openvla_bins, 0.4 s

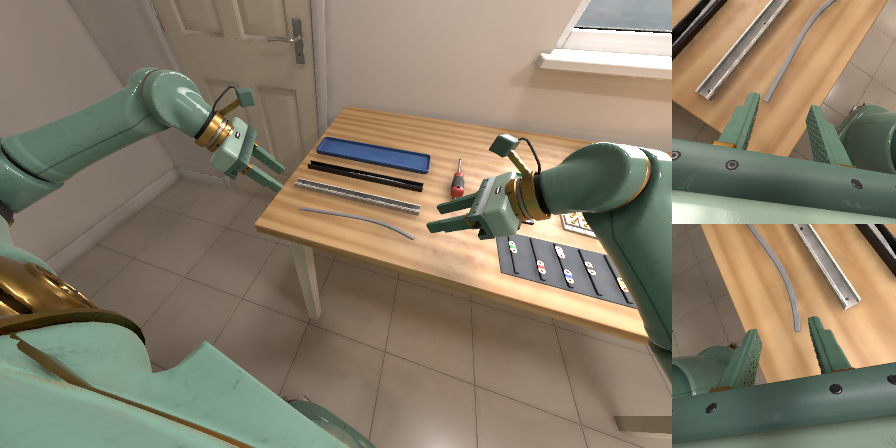R 200 -13 430, -56 18 81, 57 -62 54, 49. L -127 -101 479, 63 44 64, 8 78 -62, 49. Camera 1225, 0 -65 -76

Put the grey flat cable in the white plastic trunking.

121 126 141 126 133 130 114 141 129 143 126 136 144 113
